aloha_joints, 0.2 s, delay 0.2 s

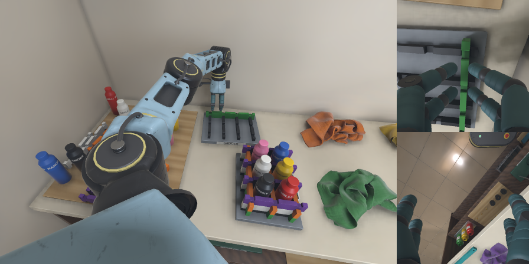R joints -8 126 23 119 -52 83 127, 379 -285 1163, 0 0 -100, 0 100 0, 112, tips 19 -66 131, 19 66 131, -19 66 131, -19 -66 131. L joints 90 58 -113 27 -66 84 26, 474 619 961, -3 -8 -100, 52 85 -9, 13, tips 19 14 130, 19 -15 130, -19 -14 130, -19 15 131. Torso joints 750. Base. Head 62 45. Camera 92 73 1453, 33 63 -70, 88 -47 0
[1.571, 1.007, -1.971, 0.476, -1.157, 1.462, 0.451, 0.11, 0.019, 0.014, 0.130, 0.019, -0.015, 0.130, -0.019, -0.014, 0.130, -0.019, 0.015, 0.131, -0.137, 2.205, 0.404, 2.079, -0.916, 1.448, 2.216, 1.00, 0.019, -0.066, 0.131, 0.019, 0.066, 0.131, -0.019, 0.066, 0.131, -0.019, -0.066, 0.131, 0.750, 0.000, 0.000, 0.000, 1.084, 0.779]

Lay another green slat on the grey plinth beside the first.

[1.735, 1.231, -1.986, 0.723, -1.246, 1.458, 0.738, 0.16, 0.019, 0.018, 0.131, 0.019, -0.017, 0.131, -0.019, -0.017, 0.131, -0.019, 0.017, 0.132, -0.138, 2.205, 0.405, 2.078, -0.915, 1.447, 2.215, 1.00, 0.019, -0.066, 0.131, 0.019, 0.066, 0.131, -0.019, 0.066, 0.131, -0.019, -0.066, 0.131, 0.750, 0.000, 0.000, 0.000, 1.083, 0.779]
